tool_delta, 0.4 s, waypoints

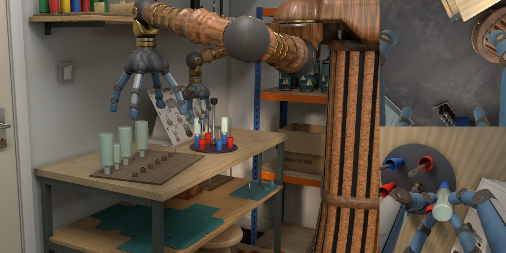R 36 405 2344, 5 100 0, -50 2 87, 35, tips 0 -27 178, 27 -1 179, 0 28 179, -28 0 178. L -127 222 1492, 0 100 0, 27 0 96, 195, tips 0 110 179, 110 0 179, 0 -110 179, -110 0 179. Base. Camera 1357, 0 18 98, 100 0 0

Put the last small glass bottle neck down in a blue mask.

R509496466500500500532t500483500i516500500m500516500r483500500 L500500500500500500500 B501500500
